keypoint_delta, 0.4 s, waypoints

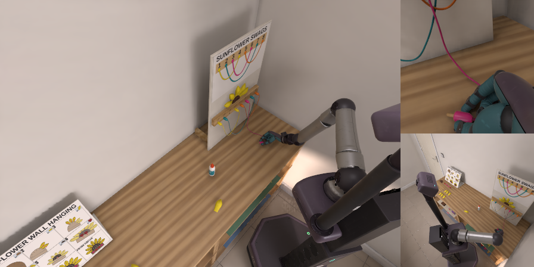R 407 1282 931, -71 69 -15, -21 0 98, 3, tips 16 34 125, 16 62 126, 7 44 74, -10 40 66, -21 39 59. Base. Camera 2096, 0 79 62, 100 1 0

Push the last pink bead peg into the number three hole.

R500470499499500503501500494t499507497i501493497m500500497r500500497l500500497 B500500500
